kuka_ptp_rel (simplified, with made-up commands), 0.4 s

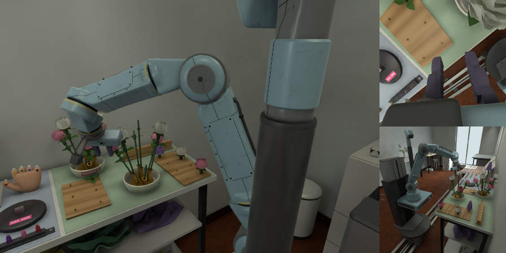R joints -23 18 17 94 -53 74 65, 515 237 206, 37 -21 -91, -54 -84 -2, 28. Torso joints 357. Base. Camera -179 392 534, 76 -55 -35, -59 -81 0

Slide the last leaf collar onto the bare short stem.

PTP_REL {A1 -7.47, A2 14.49, A3 -5.26, A4 -13.94, A5 -8.70, A6 8.20, A7 8.79}
